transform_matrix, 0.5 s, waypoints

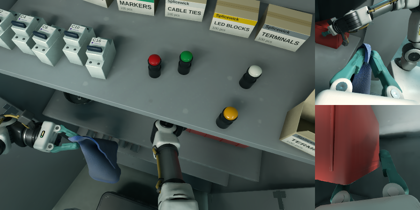R 577 -133 867, 76 -31 -58, 21 95 -24, 41. L 340 141 982, 14 -99 0, -99 -14 0, 2. Camera 279 -105 1504, 39 12 -91, 30 -95 0
right matrix: -0.619 0.205 0.758 0.577 -0.060 0.950 -0.306 -0.133 -0.783 -0.235 -0.575 0.867; gripper: 0.041
left matrix: -0.001 -0.991 0.137 0.340 -0.002 -0.137 -0.991 0.141 1.000 -0.001 -0.002 0.982; gripper: 0.002

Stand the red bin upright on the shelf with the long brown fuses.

right matrix: -0.620 0.205 0.757 0.577 -0.060 0.950 -0.307 -0.134 -0.782 -0.236 -0.577 0.867; gripper: 0.002
left matrix: -0.001 -0.991 0.135 0.340 -0.002 -0.135 -0.991 0.141 1.000 -0.001 -0.001 0.982; gripper: 0.000
